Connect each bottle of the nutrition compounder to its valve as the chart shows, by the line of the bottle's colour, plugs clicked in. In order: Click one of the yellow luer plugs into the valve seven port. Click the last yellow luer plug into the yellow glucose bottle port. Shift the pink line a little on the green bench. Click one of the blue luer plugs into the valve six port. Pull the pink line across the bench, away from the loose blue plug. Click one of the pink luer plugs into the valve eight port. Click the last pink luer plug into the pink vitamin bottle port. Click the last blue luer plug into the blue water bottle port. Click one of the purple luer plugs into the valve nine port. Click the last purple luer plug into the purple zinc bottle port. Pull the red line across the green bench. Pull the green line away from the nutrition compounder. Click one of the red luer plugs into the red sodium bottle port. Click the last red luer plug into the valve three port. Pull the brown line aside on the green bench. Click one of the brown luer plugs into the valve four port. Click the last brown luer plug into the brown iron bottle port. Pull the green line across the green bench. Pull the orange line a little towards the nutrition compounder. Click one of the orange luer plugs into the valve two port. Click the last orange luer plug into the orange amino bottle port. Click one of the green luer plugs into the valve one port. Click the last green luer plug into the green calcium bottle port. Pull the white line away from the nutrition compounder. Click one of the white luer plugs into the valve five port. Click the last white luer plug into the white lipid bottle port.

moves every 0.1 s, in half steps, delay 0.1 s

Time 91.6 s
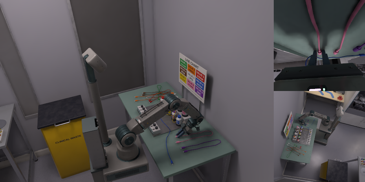C532 R554824581430571488517500401017e540722557

R499502497
hold
hold
hold
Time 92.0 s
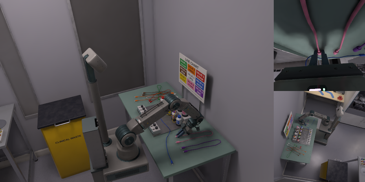C532 R554824581430570489517501401012e540721557

hold
hold
hold
hold
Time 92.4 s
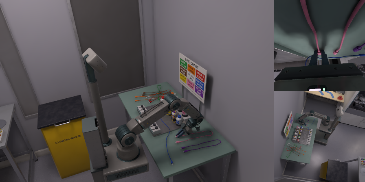C532 R554824581430571489517501401012e540721557

hold
hold
hold
hold
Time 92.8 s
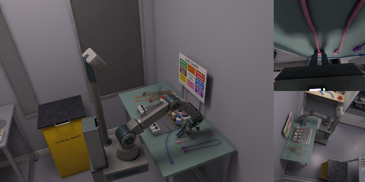C532 R554824581430571489517501401012e540721557

hold
hold
hold
hold
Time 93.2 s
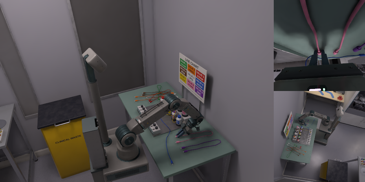C532 R554824581430571489517501401012e540721557

hold
hold
hold
hold
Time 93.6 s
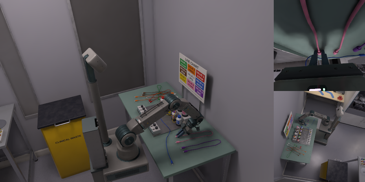C532 R554824581430571489517501401012e540721557

hold
hold
hold
hold
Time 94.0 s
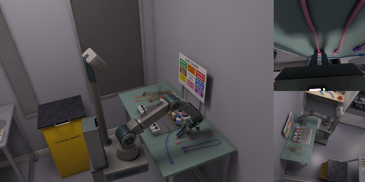C532 R554824581430571489517501401012e540721557

hold
hold
hold
hold
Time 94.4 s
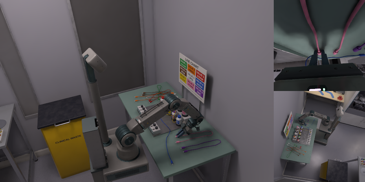C532 R554824581430571489517501401012e540721557

hold
hold
hold
hold
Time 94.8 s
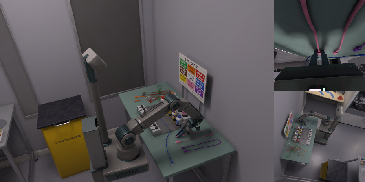C532 R554824581430571489517501401012e540721557

hold
hold
hold
hold
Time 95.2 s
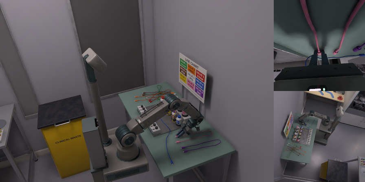C532 R554824581430571489517501401012e540721557

hold
hold
hold
R497480501505500498500
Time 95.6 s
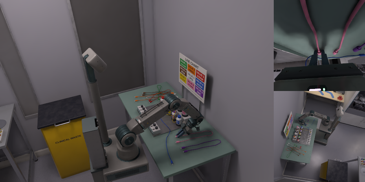C532 R554824581430571489517501401012e540721557

R494458508512500495500
R486438520523500489500
R481434531531498486500e473416460
R478438536537498484500
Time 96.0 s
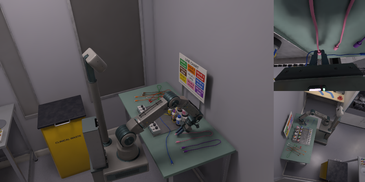C532 R553817582433574495517508402012e537712554

R481446535537500484500
R481456533536502482500
R482462531534504481500
R484468528533508478500
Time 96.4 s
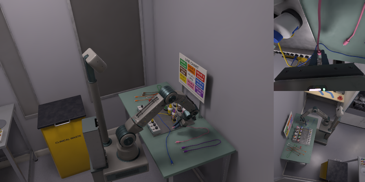C532 R549806590443581514520530407012e531697545

R486470524531510477500
R486474520528512474500
R486478515527514473500
R483482512521516470500
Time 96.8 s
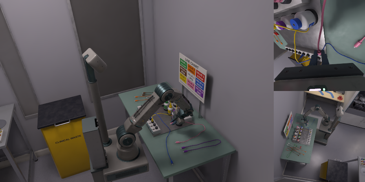C532 R545799595461584538521548415012e522683534

R480484508515518469500
R473486505509520469500
R470488501505520467500
R466490497499520466500
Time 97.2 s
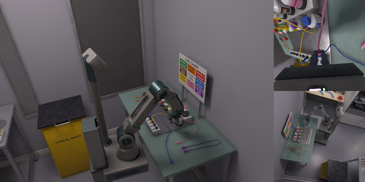C532 R541796597486586550521552417012e513675527

R462492497493520465500
R454492498487520467500
R452492499485518468500
R446490500483514467500
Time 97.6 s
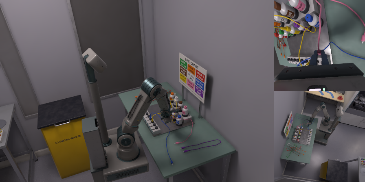C532 R534794597510588546521543412012e504669527

R444490501481512466500e416474557
R439490506481510466500
R437494507479508465500
R433496509478504467500
